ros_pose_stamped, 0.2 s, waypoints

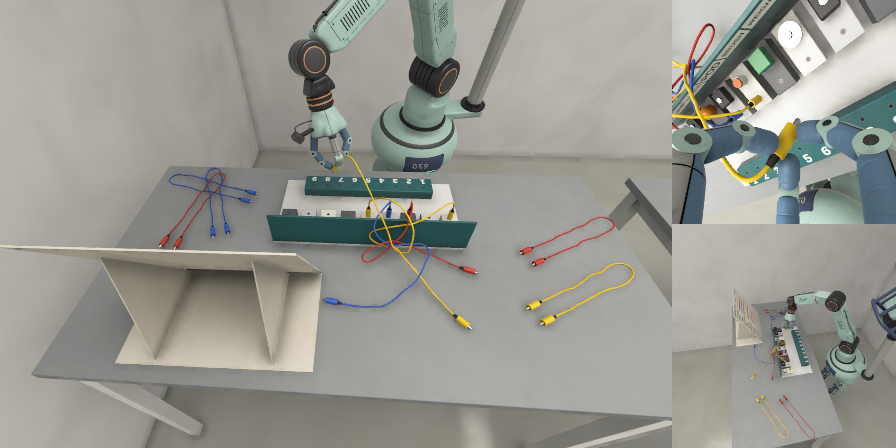R 313 -352 184, 22 20 -96, -96 -14 -25, 16, tips 0 -13 133, 17 10 143, -10 10 132. Base. Camera 968 -420 688, -67 6 -74, 11 99 -2
pose: {position: {x: 0.3135, y: -0.3522, z: 0.1835}, orientation: {x: -0.756, y: 0.637, z: -0.019, w: 0.148}}
gripper: {position: 0.0157}
thumb: {thumb_x: 0.0000, thumb_y: -0.0135, thumb_z: 0.1327}
index: {index_x: 0.0171, index_y: 0.0102, index_z: 0.1426}
middle: {middle_x: -0.0098, middle_y: 0.0103, middle_z: 0.1321}
base: {forward: 0.0000, left: 0.0000, turn_left: 0.000}

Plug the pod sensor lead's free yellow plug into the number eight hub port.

pose: {position: {x: 0.2606, y: -0.3623, z: 0.1599}, orientation: {x: -0.696, y: 0.693, z: 0.020, w: 0.187}}
gripper: {position: 0.0000}
thumb: {thumb_x: 0.0000, thumb_y: -0.0081, thumb_z: 0.1301}
index: {index_x: 0.0111, index_y: 0.0062, index_z: 0.1396}
middle: {middle_x: -0.0061, middle_y: 0.0033, middle_z: 0.1285}
